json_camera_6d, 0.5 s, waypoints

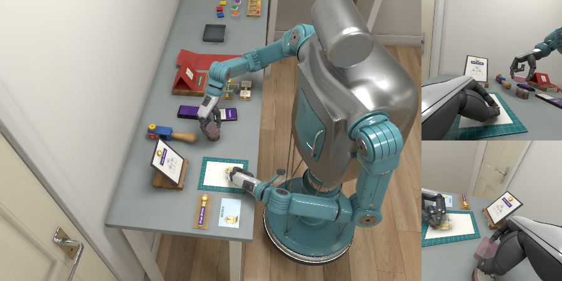R 5 -44 1402, 22 77 60, -79 50 -35, 26, tips 15 18 124, 16 73 126, 6 45 63. L 101 109 1351, -14 -32 94, 97 15 20, 0, tips 15 -42 124, 17 -53 126, 6 -44 66. Base. Camera 1157, -5 -62 -78
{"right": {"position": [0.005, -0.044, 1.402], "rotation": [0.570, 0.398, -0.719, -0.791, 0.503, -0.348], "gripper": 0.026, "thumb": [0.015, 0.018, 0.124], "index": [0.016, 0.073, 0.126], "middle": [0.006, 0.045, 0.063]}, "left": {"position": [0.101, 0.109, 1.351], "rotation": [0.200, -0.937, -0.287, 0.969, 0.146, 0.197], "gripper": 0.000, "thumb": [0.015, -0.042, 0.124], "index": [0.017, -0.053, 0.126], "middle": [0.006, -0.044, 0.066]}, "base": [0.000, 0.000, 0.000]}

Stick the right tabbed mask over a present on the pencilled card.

{"right": {"position": [0.005, -0.044, 1.402], "rotation": [0.570, 0.398, -0.719, -0.791, 0.503, -0.348], "gripper": 0.011, "thumb": [0.017, 0.035, 0.121], "index": [0.017, 0.058, 0.122], "middle": [0.006, 0.045, 0.063]}, "left": {"position": [0.101, 0.113, 1.354], "rotation": [0.190, -0.936, -0.296, 0.972, 0.138, 0.189], "gripper": 0.000, "thumb": [0.016, -0.048, 0.122], "index": [0.017, -0.049, 0.124], "middle": [0.006, -0.044, 0.066]}, "base": [0.000, 0.000, 0.000]}
